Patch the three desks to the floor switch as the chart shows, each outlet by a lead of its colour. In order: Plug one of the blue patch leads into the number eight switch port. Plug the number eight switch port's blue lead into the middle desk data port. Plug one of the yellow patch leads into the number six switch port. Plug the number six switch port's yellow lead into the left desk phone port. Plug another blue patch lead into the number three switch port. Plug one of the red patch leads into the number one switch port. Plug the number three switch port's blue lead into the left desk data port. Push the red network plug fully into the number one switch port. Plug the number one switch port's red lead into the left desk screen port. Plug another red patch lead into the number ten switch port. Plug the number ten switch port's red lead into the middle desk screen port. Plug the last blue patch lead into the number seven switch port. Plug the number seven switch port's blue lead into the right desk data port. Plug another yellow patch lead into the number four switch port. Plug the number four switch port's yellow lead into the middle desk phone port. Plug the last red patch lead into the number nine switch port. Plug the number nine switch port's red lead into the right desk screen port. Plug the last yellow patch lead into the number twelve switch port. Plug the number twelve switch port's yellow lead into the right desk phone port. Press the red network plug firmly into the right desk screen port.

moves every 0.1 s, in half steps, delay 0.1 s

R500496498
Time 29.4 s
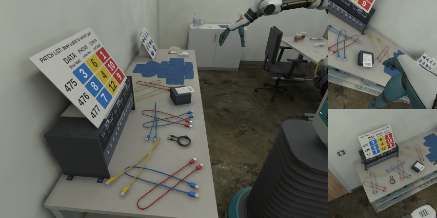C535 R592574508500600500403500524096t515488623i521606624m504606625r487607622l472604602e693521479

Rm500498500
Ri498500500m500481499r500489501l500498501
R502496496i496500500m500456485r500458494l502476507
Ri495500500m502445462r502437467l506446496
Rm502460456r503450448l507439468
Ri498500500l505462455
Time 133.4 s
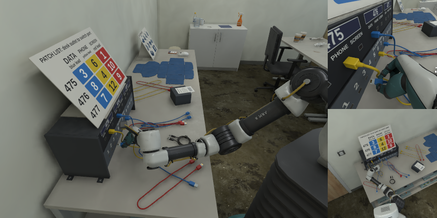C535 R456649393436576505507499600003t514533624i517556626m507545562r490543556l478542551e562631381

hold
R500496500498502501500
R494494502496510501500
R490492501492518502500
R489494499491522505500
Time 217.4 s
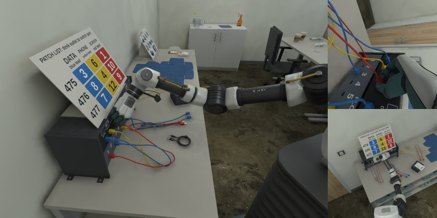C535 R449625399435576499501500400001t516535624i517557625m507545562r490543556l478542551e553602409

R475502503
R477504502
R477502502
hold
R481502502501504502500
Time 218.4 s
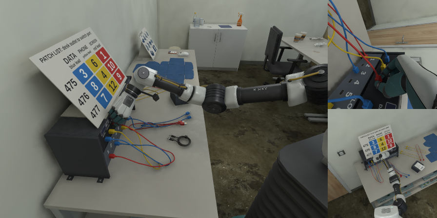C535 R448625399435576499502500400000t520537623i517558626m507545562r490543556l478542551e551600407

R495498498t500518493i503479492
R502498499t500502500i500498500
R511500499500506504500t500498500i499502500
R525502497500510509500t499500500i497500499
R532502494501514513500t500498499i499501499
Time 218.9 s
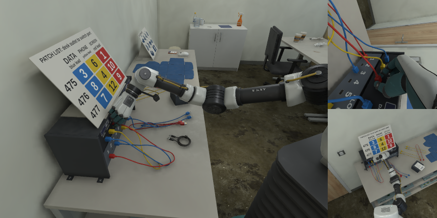C535 R448625399434575500500500400003t520535624i518561627m507545562r490543556l478542551e554602410

R536498492500512513500t500497499i499501499
R525496493t500497500i499502500
R511496495499502503500t498498501i499502500m500499503r500499502l500499501
Rt497499501m500500504r501497503l501498505
Rt495503501i500494500m500499511r500498510l501497508
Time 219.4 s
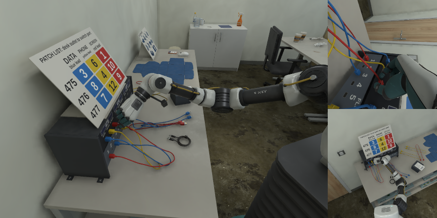C535 R454625398429570506492500400007t520532624i516563626m507544563r490542556l478542551e564610419

Ri500494500l501498507
Rt498504500i500494500
Rt500505500i501493500
Rt500505500i501494500
Rt500504500i501494499
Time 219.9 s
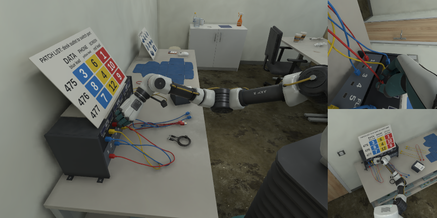C535 R453626398429570505492500400000t515536624i516557626m507543574r490540566l479539560e564610419

Rt500506498i501491497
Rt501516494i503480493m500500498r500500497l500500498
Rt502525489i505472487m500500497
Rt503527489i505470486m500500497r500500497l501500497
Rm500500497r500500497l501501497
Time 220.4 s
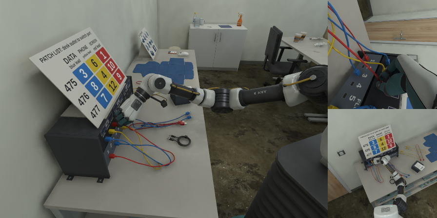C535 R453626398429570505492500400000t515538624i517553626m507543572r490540564l479539558e564609419

Rm500500497
Rm500500497r500500497l500500498
Ri505471486m500500497r500501497l500500498
hold
Rm500500497r500501497l500501498
hold
R504496498
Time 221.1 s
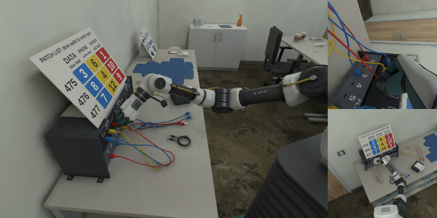C535 R453626398429570505492500400000t515538625i517553626m507544565r490541558l478540553e564610419

Rm500501498r500501499l500501498
R500496500
R496494502
R493496503501498502500t503527488m500501499r500501499
R488496503501496502500
R485498505501494502500
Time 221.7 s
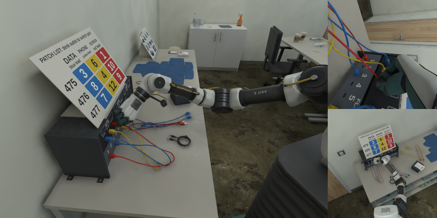C535 R453625398428570505493500400000t516538625i517553626m507545563r490542556l478541551e564609418

R483498506
R483500506500498500500
R481500507
R481500507501500502500
Rt500525489i505472487
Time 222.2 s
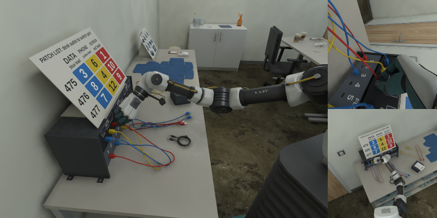C535 R452625398429570502497499400000t518539624i517553626m507545563r490543556l478541551e561607416

R482502504t499519492i504478490m500500501
R481502502t498514495i502483493m500499502r500500501l501500501
R481504502t497508497i501489496m500499503r500499503l501499502
R480504505t498508498m500499504r500499504l501499504
hold
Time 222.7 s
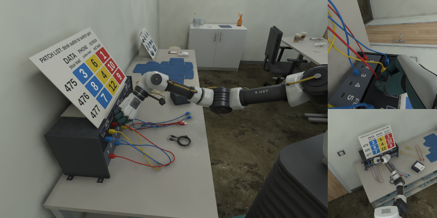C535 R452625398429570502497499400000t518538624i516554626m507544565r490542558l479541552e561607416

R485502505m500499503r500499503l500499503
R490502502501506502500
R494502501
R494502501
hold
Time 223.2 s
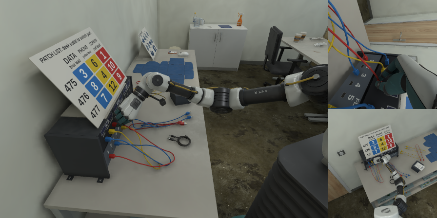C535 R453625398429570503495499400000t518538625i516554626m507543569r490541562l478539556e562608417

hold
R497498499t498507498i502491497m500500502r500500501
R502496499500500500500t498500499i500499499m500500503r500500502l501500502
R502496499t498492499i499509499m500500505l500500503
R505494497t498489499i499513499r500500502
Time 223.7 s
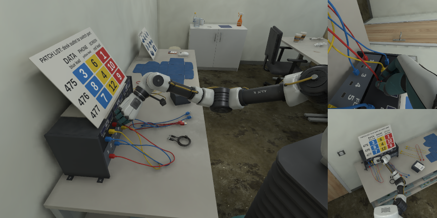C535 R453625398429570503495499400000t517537625i516556626m507543571r490541563l479539557e563608418

R515488495t498489500i499512499r500500502l500500502
R529480496t499495501i499507500
R546470499t500499500i500501500r500500502
R561462498
R579466499498500490500i500499500
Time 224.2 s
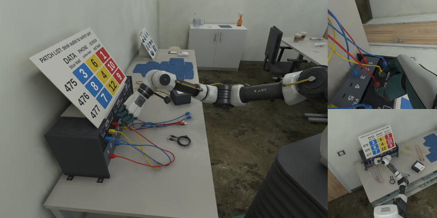C535 R459621398429570503495500400013t515527624i515567625m507543574r490541566l479539559e567608424

R591476497498500477500
R588494499498500468500
R577510500497500464500
R568520504495502460500
R564524506496502458500
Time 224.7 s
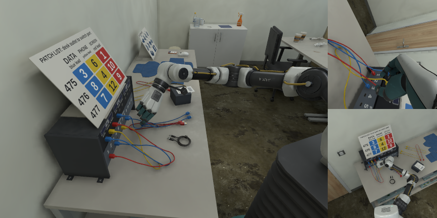C535 R480620398446584502494499400013t515527624i515567625m507543574r490541566l479539559e580592443

R562526506497502460500
R562526506497502460500
R561526507498502461500
R561528509496502462500
R563530508495502460500
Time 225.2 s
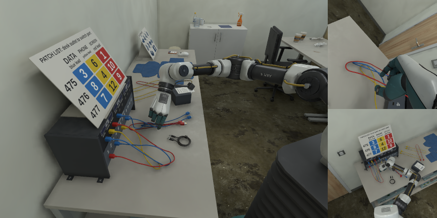C535 R497628400479598500492498400013t515527624i515567625m507543574r490541566l479539559e582583447

R563530508497502460500
R563532508497502460500
R563532508498502461500
R566532509498504461500
R566530509496504462500
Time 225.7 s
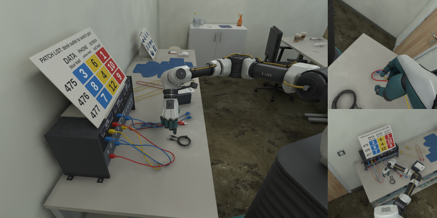C535 R514637403513599497489498401013t515527624i515567625m507543574r490541566l479539559e584581448

R567530511496504462500
R565530512496502462500
R559526508497502466500
R546520505496502473500
R533512505499502483500
